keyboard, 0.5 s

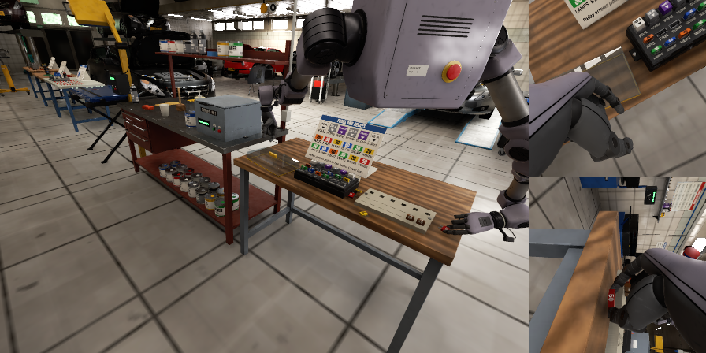R 772 620 801, -50 59 63, -84 -15 -53, 9, tips 12 32 123, 22 68 126, 5 44 69, -11 40 61, -27 38 55. L 29 414 1258, -27 82 -51, -57 -56 -60, 24, tips 15 -20 124, 23 -73 125, 5 -44 74, -11 -40 66, -27 -38 59. Base. Camera 631, 2 46 89, 100 -4 0

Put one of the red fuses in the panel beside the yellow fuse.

R> a1 r35 w20 i1 q9 l1 x9 thumb 0 -17 8 index 2 18 9 middle 0 0 -5 ring 0 1 -4 little 0 1 -2
